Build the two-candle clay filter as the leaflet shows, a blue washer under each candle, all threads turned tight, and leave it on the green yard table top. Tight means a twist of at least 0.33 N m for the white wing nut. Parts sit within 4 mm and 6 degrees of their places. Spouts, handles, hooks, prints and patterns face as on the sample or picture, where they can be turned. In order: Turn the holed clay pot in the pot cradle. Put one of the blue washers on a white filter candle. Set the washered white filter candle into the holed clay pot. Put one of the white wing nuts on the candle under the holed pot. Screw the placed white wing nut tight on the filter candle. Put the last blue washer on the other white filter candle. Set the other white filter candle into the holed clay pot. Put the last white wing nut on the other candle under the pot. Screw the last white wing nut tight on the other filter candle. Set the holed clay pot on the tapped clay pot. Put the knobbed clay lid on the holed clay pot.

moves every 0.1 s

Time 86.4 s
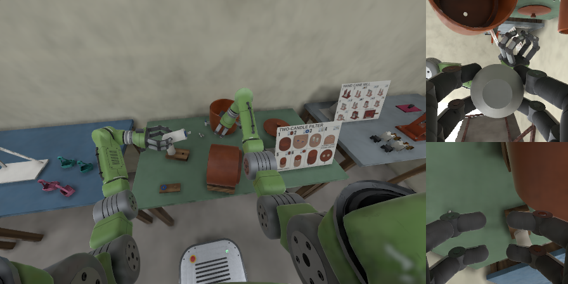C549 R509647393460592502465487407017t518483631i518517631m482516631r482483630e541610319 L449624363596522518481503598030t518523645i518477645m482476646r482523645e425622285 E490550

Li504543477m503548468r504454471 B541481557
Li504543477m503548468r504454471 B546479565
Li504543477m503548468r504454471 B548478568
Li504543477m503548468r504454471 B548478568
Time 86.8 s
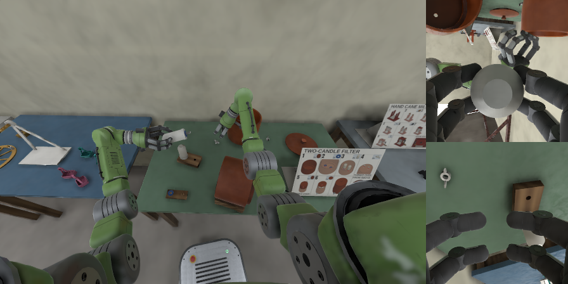C550 R508648392460592501465486407017t518483631i518517631m482516631r482483630e540610316 L449625362596523518481504598030t518523645i518477645m482476646r482523645e424621283 E490550

L499498495i504543477m503548468r504454471 B545480565
Li504543477m503548468r504454471 B540482558
Li504543477m503548468r504454471 B532485546
Li504543477m503548468r504454471 B522489532
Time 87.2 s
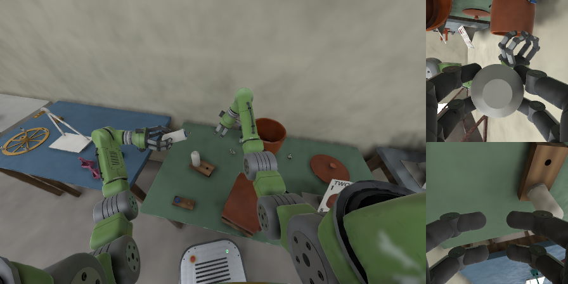C550 R509648391460592502465486407017t518483631i518517631m482516631r482483630e541610315 L449625361596523518481504598029t518523645i518477645m482476646r482523645e425622281 E490550

Li504543477m503548468r504454471 B511495517
Li504543477m503548468r504454471
Li504543477m503548468r504454471
Li504543477m503548468r504454471
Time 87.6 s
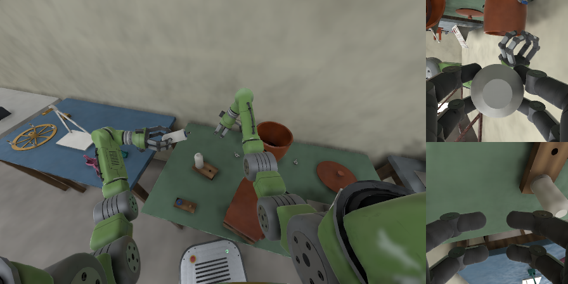C550 R509648391460592502465487407017t518483631i518517631m482516631r482483630e541610315 L449625361596522518481504598029t518523645i518477645m482476646r482523645e425622282 E490550

Li504543477m503548468r504454471
Li504543477m503548468r504454471
Li504543477m503548468r504454471
Li504543477m503548468r504454471
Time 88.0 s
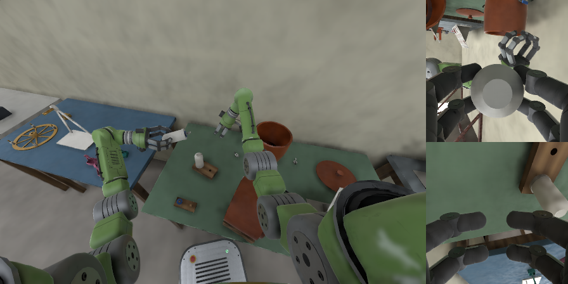C550 R509648392460592502465486407017t518483631i518517631m482516631r482483630e541610317 L449625362596522518481504598029t518523645i518477645m482476646r482523645e425622283 E490550

Li504543477m503548468r504454471
Li504543477m503548468r504454471
Li504543477m503548468r504454471
R501500499 Li504543477m503548468r504454471
